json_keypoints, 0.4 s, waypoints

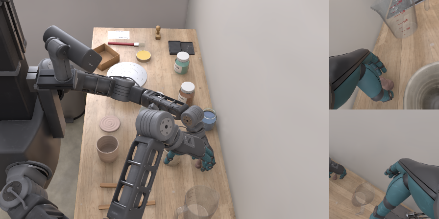R 506 -184 409, 0 0 -100, 100 0 0, 96, tips 15 -12 123, 21 106 124, 4 106 125, -13 107 122. L 629 26 31, 0 1 -100, -52 85 1, 50, tips 15 -14 124, 21 -79 126, 4 -80 125, -12 -80 122. Base. Camera 339 -686 1249, 11 63 -77, 99 -8 7
{"right": {"points": [505.8, -184.1, 529.3, 447.7, -184.1, 409.3, 563.7, -184.1, 409.2], "thumb": [14.9, -12.0, 123.1], "index": [21.1, 105.6, 124.2], "middle": [3.9, 106.3, 125.3], "ring": [-12.5, 106.7, 121.6]}, "left": {"points": [629.3, 25.5, 151.5, 610.6, 56.2, 31.7, 647.0, -3.6, 31.2], "thumb": [15.0, -14.3, 124.2], "index": [21.0, -79.0, 125.5], "middle": [4.1, -79.6, 125.2], "ring": [-12.5, -79.9, 121.7]}, "base": [0.0, 0.0, 0.000]}

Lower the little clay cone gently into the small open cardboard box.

{"right": {"points": [506.0, -183.5, 529.5, 448.0, -183.5, 409.5, 564.0, -183.4, 409.5]}, "left": {"points": [628.8, 25.8, 147.8, 611.6, 54.2, 28.1, 645.3, -0.9, 27.6], "thumb": [15.1, -20.4, 124.2], "index": [21.0, -73.1, 125.6], "middle": [4.1, -73.5, 125.1], "ring": [-12.5, -73.8, 121.6]}}
